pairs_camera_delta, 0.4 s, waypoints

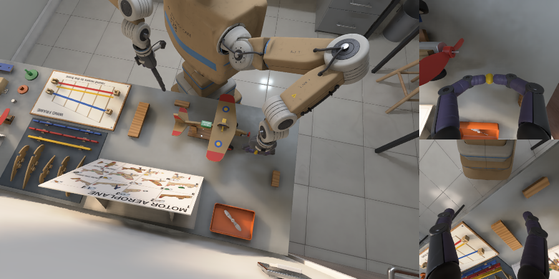R -230 -261 927, 0 34 94, 60 75 -27, 126, tips 0 -74 146, 0 74 147. L 178 51 881, -4 34 94, 99 17 -2, 10, tips 0 14 129, 0 -12 130. Base. Camera 880, 0 -35 -94

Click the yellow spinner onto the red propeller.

R: position x=+1 y=+0 z=+0 | L: position x=+15 y=-18 z=-27 rotation rx=+8.2 ry=-23.2 rz=-11.3 grip=-10 thumb thumb_x=+0 thumb_y=-5 thumb_z=-3 index index_x=+0 index_y=+7 index_z=-3 | base forward=+0 left=+0 turn_left=+0.0
